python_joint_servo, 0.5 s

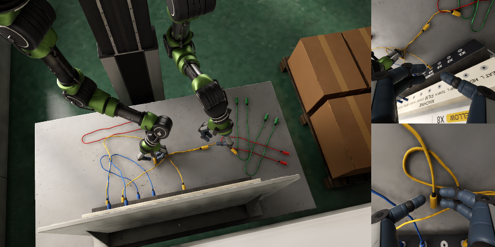R joints -59 -3 82 -33 -105 -35, 319 18 856, 22 3 -97, -13 99 0, 24, tips 0 -21 129, 12 20 130, -12 20 131. L joints 9 -24 142 -13 -77 -141, 369 261 1101, 18 -19 -97, 71 70 0, 25, tips 0 22 129, 12 -20 130, -12 -20 130. Torso joints 807. Base. Camera 694 88 2153, -37 8 -93, 19 98 0
right.servo_j([-1.033, -0.045, 1.434, -0.582, -1.829, -0.610])
right.gripper.move(0.024)
right.move_thumb(0.000, -0.021, 0.129)
right.move_index(0.012, 0.020, 0.130)
right.move_middle(-0.012, 0.020, 0.131)
left.servo_j([0.159, -0.427, 2.479, -0.219, -1.347, -2.454])
left.gripper.move(0.025)
left.move_thumb(0.000, 0.022, 0.129)
left.move_index(0.012, -0.020, 0.130)
left.move_middle(-0.012, -0.020, 0.130)
torso.move(0.807)
base.move(0.000, 0.000, 0.000)

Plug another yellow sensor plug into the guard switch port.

right.servo_j([-1.022, -0.019, 1.390, -0.559, -1.843, -0.555])
right.gripper.move(0.025)
right.move_index(0.012, 0.021, 0.131)
right.move_middle(-0.012, 0.019, 0.130)
left.servo_j([0.159, -0.425, 2.478, -0.219, -1.348, -2.454])
left.move_thumb(0.000, 0.022, 0.130)
left.move_index(0.012, -0.021, 0.130)
left.move_middle(-0.012, -0.021, 0.131)
